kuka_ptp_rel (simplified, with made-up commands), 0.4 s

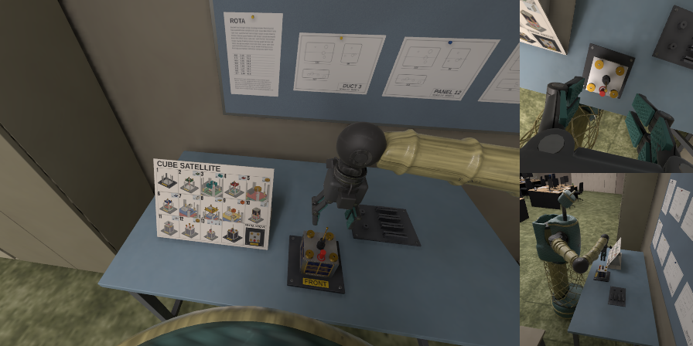R joints 97 41 91 132 97 90 81, 513 -55 271, 0 1 -100, 17 -99 -1, 75. Torso joints 715. Base. Camera 129 24 749, 70 22 -68, 30 -95 0

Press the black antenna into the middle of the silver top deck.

PTP_REL {A1 2.13, A2 -0.33, A3 1.69, A4 -0.51, A5 3.14, A6 1.71, A7 0.10}
GRIP(79.7)
SET_torso({t1 -0.9})
